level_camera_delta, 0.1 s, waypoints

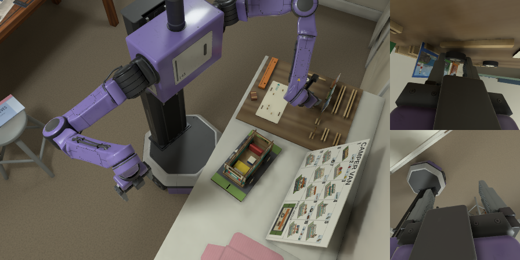R -220 1068 395, 0 100 0, -71 0 -70, 94. L 496 1261 868, 62 68 39, -54 1 84, 39. Base. Camera 1298, -2 87 49, 100 3 0

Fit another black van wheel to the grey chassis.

R500500500 L430475483470484493490 B500500500
